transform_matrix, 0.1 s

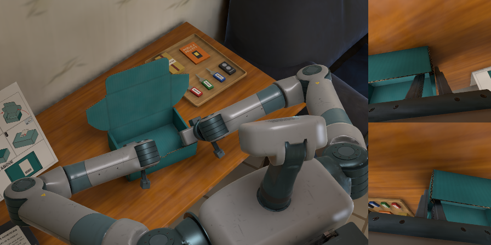R 606 -134 28, 59 -1 -81, 0 100 -2, 9. L 605 101 36, 59 4 -81, 0 100 4, 30. Base. Camera -324 468 1420, 54 -34 -77, -49 -87 5
right matrix: -0.807 -0.003 0.590 0.606 -0.014 1.000 -0.014 -0.134 -0.590 -0.020 -0.807 0.028; gripper: 0.009
left matrix: -0.810 -0.004 0.587 0.605 0.023 0.999 0.038 0.101 -0.587 0.045 -0.809 0.036; gripper: 0.030
base: 0.000 0.000 0.000

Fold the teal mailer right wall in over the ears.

right matrix: -0.810 -0.007 0.586 0.606 -0.031 0.999 -0.032 -0.138 -0.585 -0.044 -0.810 0.022; gripper: 0.000
left matrix: -0.818 0.014 0.574 0.607 0.034 0.999 0.024 0.093 -0.574 0.039 -0.818 0.091
